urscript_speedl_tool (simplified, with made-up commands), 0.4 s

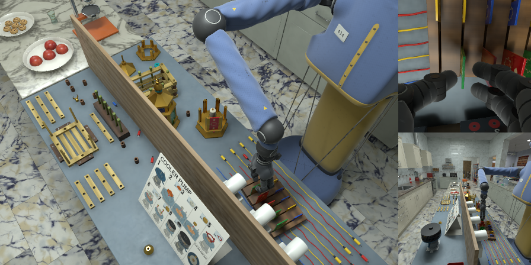R 247 1267 605, 3 100 -5, 45 -6 -89, 18, tips 0 -21 176, 15 19 178, -15 19 178. Base. Camera 2202, 0 83 56, 100 0 0

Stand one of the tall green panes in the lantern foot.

speedl(in_tool([0.002, -0.001, 0.042, 0.00, 0.00, 0.00]), a=5)
rq_move(225)
set_thumb([0.000, 0.000, 0.000])
set_index([0.000, 0.000, 0.000])
set_middle([0.000, 0.000, 0.000])
set_base([0.000, 0.000, 0.000])
